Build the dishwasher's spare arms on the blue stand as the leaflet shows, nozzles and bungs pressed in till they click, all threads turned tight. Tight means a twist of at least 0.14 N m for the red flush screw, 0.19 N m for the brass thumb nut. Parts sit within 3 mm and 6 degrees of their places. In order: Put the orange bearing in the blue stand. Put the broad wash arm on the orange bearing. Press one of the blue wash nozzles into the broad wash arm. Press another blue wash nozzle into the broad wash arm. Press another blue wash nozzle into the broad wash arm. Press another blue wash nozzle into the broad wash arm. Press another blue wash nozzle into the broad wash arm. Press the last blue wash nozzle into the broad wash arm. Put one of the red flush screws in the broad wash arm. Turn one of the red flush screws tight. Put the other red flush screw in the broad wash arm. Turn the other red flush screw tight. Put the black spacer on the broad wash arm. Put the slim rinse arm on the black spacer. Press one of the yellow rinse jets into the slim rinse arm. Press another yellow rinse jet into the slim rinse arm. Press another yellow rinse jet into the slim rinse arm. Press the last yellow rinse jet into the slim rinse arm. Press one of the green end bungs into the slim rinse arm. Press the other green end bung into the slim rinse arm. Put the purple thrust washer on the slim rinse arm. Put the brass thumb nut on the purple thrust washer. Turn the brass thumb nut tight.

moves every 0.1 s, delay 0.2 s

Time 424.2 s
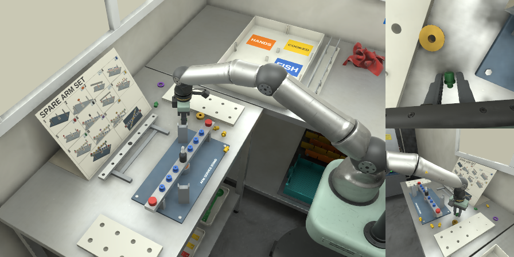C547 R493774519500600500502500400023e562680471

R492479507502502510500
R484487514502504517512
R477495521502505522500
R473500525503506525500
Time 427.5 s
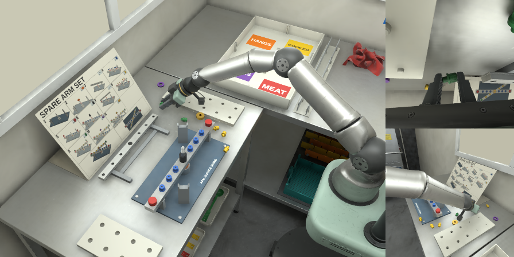C547 R471769536430571508489500401025e581681496

R515502482500494500500
R508505490
R502508497500499500500
R500508500
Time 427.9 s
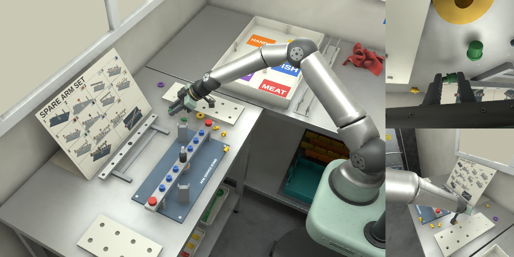C547 R479769527429571499501500400025e591676500

R500505501
hold
hold
hold
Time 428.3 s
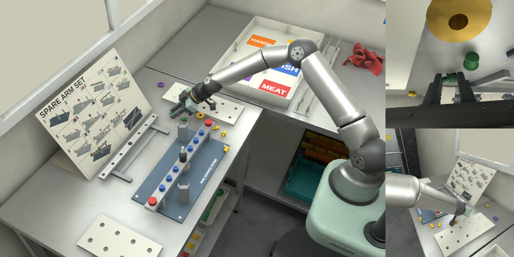C547 R480771526429571499502500400025e591678502

R500500500500500500510
R500500500500500500507
hold
hold
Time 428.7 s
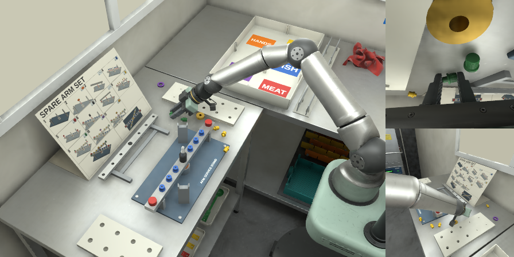C547 R480772526429571499502500400035e591678502

R501498500
R504489500
R507478503
R502472510500504501500
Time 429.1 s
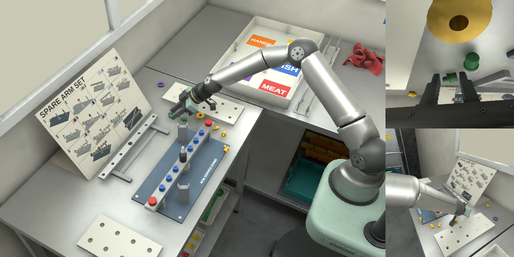C547 R480771526429571499502500400032e591677502

R494474518501509502540
R481481528502513504540
R471488537503515506540
R465495541503516507516
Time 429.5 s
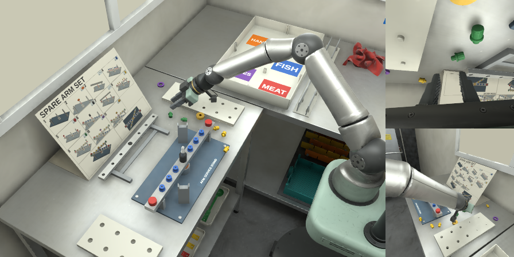C547 R480760532428569506493501400047e592671498

R463498540503516508500
R469503533502514508500
R476508525502511507500
R481515518502510507500
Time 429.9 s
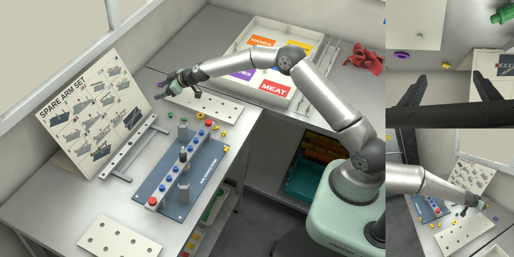C547 R464758549424560526470503405079e580679494

R481521512502509506500
R481521511502508506500
R481516510501507506500
R488509507
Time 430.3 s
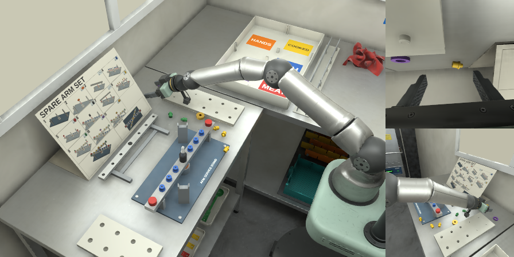C547 R456764556424552538456501410079e573692494

hold
hold
hold
hold
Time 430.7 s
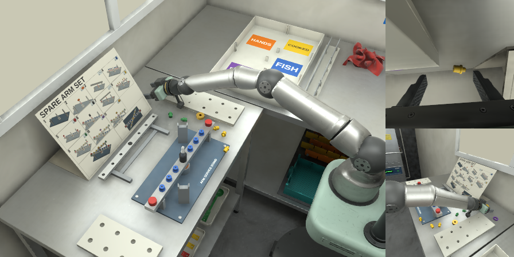C547 R451767558423549542452500412079e568702493

B505500500
B510500500
B510500500
hold
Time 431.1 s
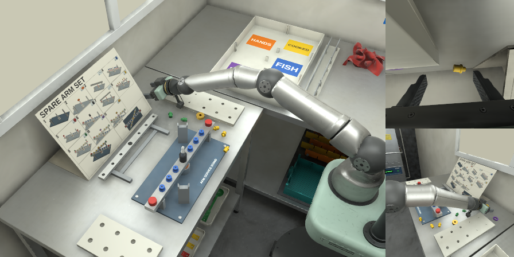C547 R450767559423549542452500412079e567702493

hold
hold
hold
hold
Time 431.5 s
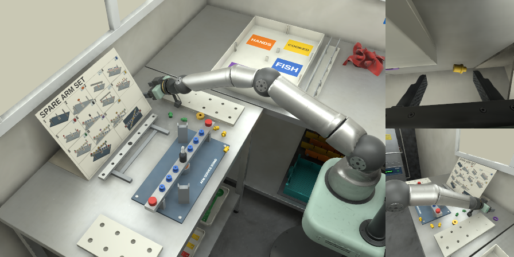C547 R449767560423549542452500412079e565702494

R495504504
R489508508
R487510508
R489506505501500501500
R493503502
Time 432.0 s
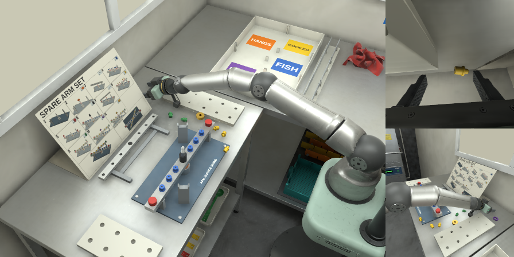C547 R446769562423549541452500412079e562707492

R497501501
R499501500
hold
hold
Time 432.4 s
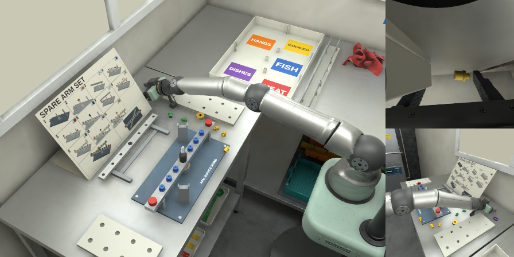C547 R443771563423548542452500412079e559715489

R500500501500500500482
hold
R500500500
hold
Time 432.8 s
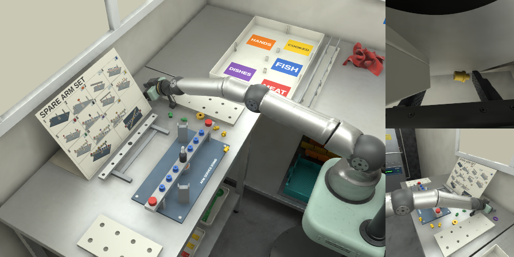C547 R443771563423548542452500412061e558715489

hold
R500500500500500500484
hold
R500500500500500500486
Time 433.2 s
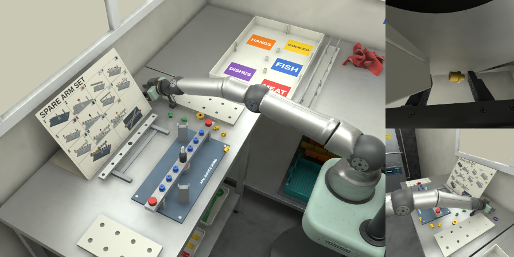C547 R443771563423548542452500412047e558715489

hold
R500500500500500500470
hold
hold
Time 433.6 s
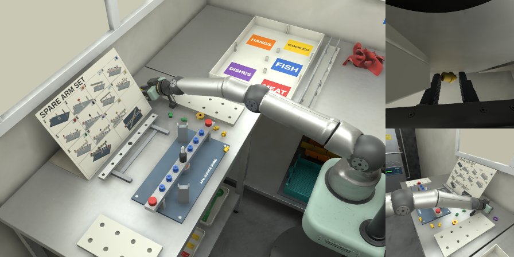C547 R443771563423548542452500412022e558715489

hold
R505499500
R509498497
R515496493
R518495489
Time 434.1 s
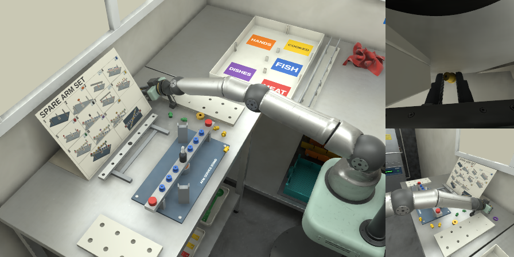C547 R444771563423548542452500412020e561711491

R519493487500501500500
R518492485
R521492480499502499500
R524493475499504499500
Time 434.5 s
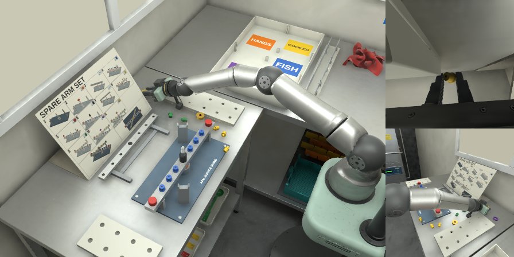C547 R451769559423548543451500413020e569701498

R525498470500505500500
R524504470500505500500
R520507475500504500500
R515508481500503500500
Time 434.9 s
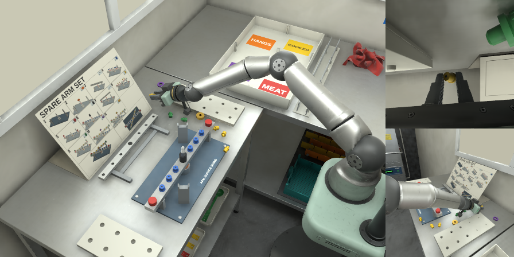C547 R461766548426548547447500415020e579690503

R508509491
R502508497
R500507500
R500504501
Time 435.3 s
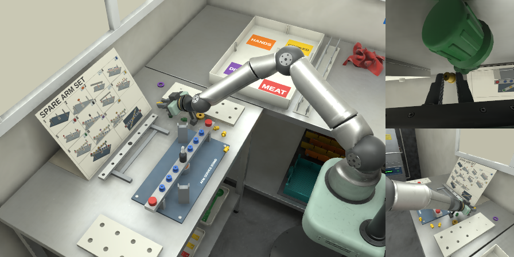C547 R468769539428548550443500418020e583687504

R500502501
R500501500
hold
hold
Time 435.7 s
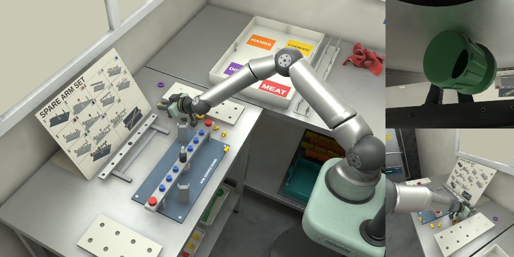C547 R468771539428548550443500418020e582689505

R500500500500500500512
hold
hold
hold
R500494500500500499500
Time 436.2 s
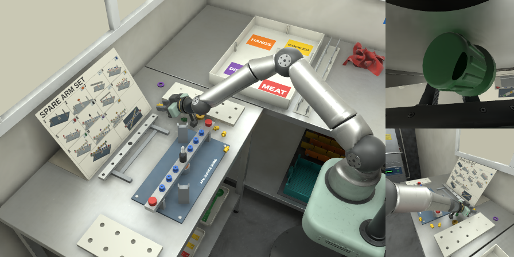C547 R468771539428548550443500418032e582689505

R500483500500498498500
R497477493502494494500
R493479484504488487500
R490483478505485484504
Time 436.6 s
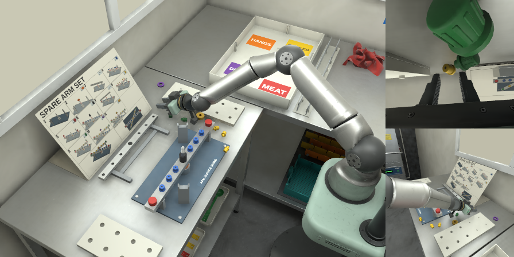C547 R468767539428550548445502416032e583685504

R491487480505486486500
R492492481504487488500
R492495481504487489500
R489492477504483488500e469490443
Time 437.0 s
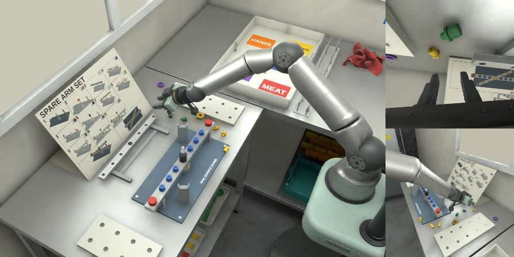C547 R464760531431562538466518408036e575672488

R486490469505477485500e471497446
R485491463507472483500e478504461
R485496461506469484500e485510480
R484501461505467486500e488515494
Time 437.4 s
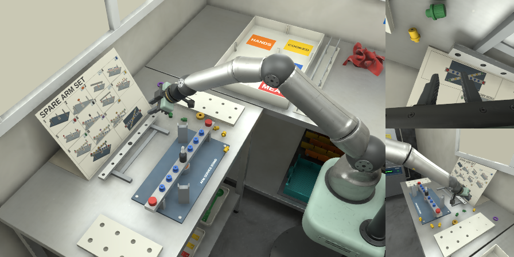C547 R458756518435573522500529404036e563667466

R483506461504466489500e488520502
R484508462502466492500
R485509464501468494500
R486508469501472497500
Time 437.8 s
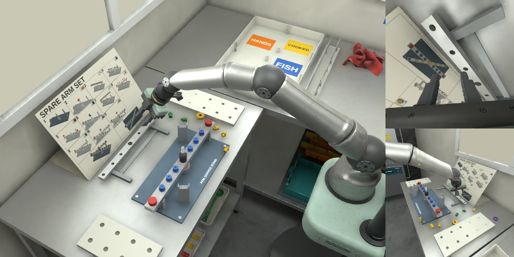C547 R451757501446584497552531421036e557673461

R489506474500478499500
R493504483499486499500
R497502492499494500500
hold
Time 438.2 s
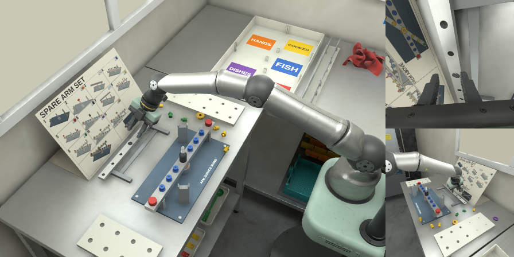C547 R446760488455587479580529447036e552685464

hold
hold
R499510500
R499520500
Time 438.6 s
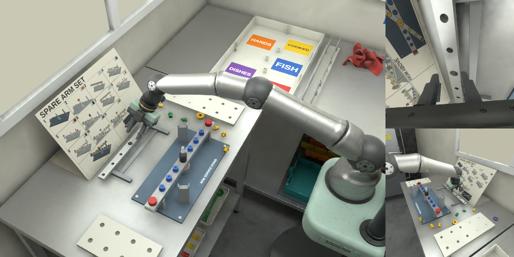C547 R445760487455586477581528449036e552687464

R499521500
R499514501
R500508500
R500503500
